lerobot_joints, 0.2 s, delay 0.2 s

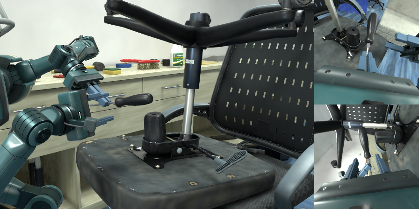R joints 26 24 -5 122 -100 58 53, 483 -94 811, 50 86 0, 19 -12 -97, 50. L joints 113 33 -94 127 58 -68 -101, 457 8 802, 72 -36 -59, -44 -90 1, 5. Torso joints 61. Camera 667 -841 988, -7 97 -22, 100 7 -1
{"right_j1.pos": 25.9, "right_j2.pos": 23.8, "right_j3.pos": -5.2, "right_j4.pos": 121.6, "right_j5.pos": -100.4, "right_j6.pos": 58.2, "right_j7.pos": 52.8, "right_grip.pos": 46, "left_j1.pos": 113.0, "left_j2.pos": 33.5, "left_j3.pos": -93.9, "left_j4.pos": 126.9, "left_j5.pos": 58.0, "left_j6.pos": -67.6, "left_j7.pos": -100.8, "left_grip.pos": 4, "t1.pos": 60.9}

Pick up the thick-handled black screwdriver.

{"right_j1.pos": 25.9, "right_j2.pos": 23.8, "right_j3.pos": -5.3, "right_j4.pos": 121.6, "right_j5.pos": -100.6, "right_j6.pos": 58.1, "right_j7.pos": 52.8, "right_grip.pos": 46, "left_j1.pos": 112.3, "left_j2.pos": 34.9, "left_j3.pos": -94.1, "left_j4.pos": 126.8, "left_j5.pos": 57.0, "left_j6.pos": -64.3, "left_j7.pos": -104.1, "left_grip.pos": 0, "t1.pos": 60.9}
